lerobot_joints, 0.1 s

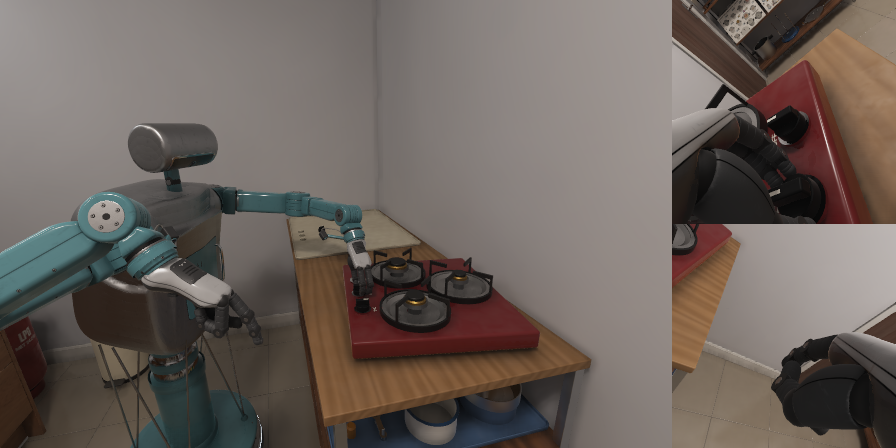R joints 124 102 -81 130 -97 85 -144, 403 -440 233, 0 0 -100, 99 -17 0, 0, tips 32 78 95, 29 110 121, 5 40 64. L joints 95 17 -82 70 90 -56 -17, 621 -1 81, 0 0 -100, -41 91 0, 36, tips 14 -20 124, 21 -73 125, 4 -70 125. Torso joints 195. Base. Camera 626 -828 529, -7 95 -29, 100 6 -5
{"right_j1.pos": 123.9, "right_j2.pos": 102.1, "right_j3.pos": -81.0, "right_j4.pos": 129.6, "right_j5.pos": -97.0, "right_j6.pos": 85.2, "right_j7.pos": -143.9, "right_grip.pos": 0, "right_thumb_x.pos": 32.4, "right_thumb_y.pos": 77.8, "right_thumb_z.pos": 94.8, "right_index_x.pos": 29.4, "right_index_y.pos": 110.4, "right_index_z.pos": 120.8, "right_middle_x.pos": 5.3, "right_middle_y.pos": 39.9, "right_middle_z.pos": 64.0, "left_j1.pos": 94.8, "left_j2.pos": 17.2, "left_j3.pos": -82.4, "left_j4.pos": 69.6, "left_j5.pos": 90.5, "left_j6.pos": -55.8, "left_j7.pos": -16.7, "left_grip.pos": 38, "left_thumb_x.pos": 14.2, "left_thumb_y.pos": -20.2, "left_thumb_z.pos": 124.5, "left_index_x.pos": 21.3, "left_index_y.pos": -72.5, "left_index_z.pos": 125.1, "left_middle_x.pos": 4.4, "left_middle_y.pos": -70.2, "left_middle_z.pos": 125.0, "t1.pos": 195.2, "forward.pos": 0.0, "left.pos": 0.0, "turn_left.pos": 0.0}

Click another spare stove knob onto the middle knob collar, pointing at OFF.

{"right_j1.pos": 123.9, "right_j2.pos": 102.2, "right_j3.pos": -81.0, "right_j4.pos": 129.7, "right_j5.pos": -97.0, "right_j6.pos": 85.2, "right_j7.pos": -144.0, "right_grip.pos": 0, "right_thumb_x.pos": 32.3, "right_thumb_y.pos": 77.8, "right_thumb_z.pos": 94.8, "right_index_x.pos": 29.3, "right_index_y.pos": 110.3, "right_index_z.pos": 120.9, "right_middle_x.pos": 5.3, "right_middle_y.pos": 39.9, "right_middle_z.pos": 63.9, "left_j1.pos": 96.6, "left_j2.pos": 17.5, "left_j3.pos": -81.3, "left_j4.pos": 70.3, "left_j5.pos": 91.2, "left_j6.pos": -58.0, "left_j7.pos": -16.0, "left_grip.pos": 49, "left_thumb_x.pos": 14.2, "left_thumb_y.pos": -15.1, "left_thumb_z.pos": 124.5, "left_index_x.pos": 21.2, "left_index_y.pos": -77.8, "left_index_z.pos": 125.2, "left_middle_x.pos": 4.4, "left_middle_y.pos": -75.9, "left_middle_z.pos": 125.0, "t1.pos": 195.2, "forward.pos": 0.0, "left.pos": 0.0, "turn_left.pos": 0.0}
